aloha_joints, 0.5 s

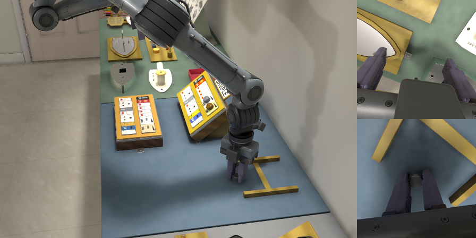R joints 64 53 -110 64 -47 3 -117, 449 -491 16, 0 0 -100, 66 -75 0, 22. L joints -25 1 14 131 0 -100 -5, 292 357 151, 10 14 -99, 14 -98 -12, 94. Torso joints 560. Base. Camera 80 -1340 789, 19 82 -54, 97 -23 0
[-0.437, 0.012, 0.249, 2.287, 0.006, -1.738, -0.091, 1.00, 1.117, 0.932, -1.913, 1.114, -0.816, 0.046, -2.047, 0.24, 0.560, 0.000, 0.000, 0.000]

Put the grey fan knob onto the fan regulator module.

[-0.437, 0.011, 0.250, 2.289, 0.006, -1.739, -0.092, 1.00, 1.162, 1.003, -1.913, 1.283, -0.850, -0.026, -1.987, 0.10, 0.560, 0.000, 0.000, 0.000]
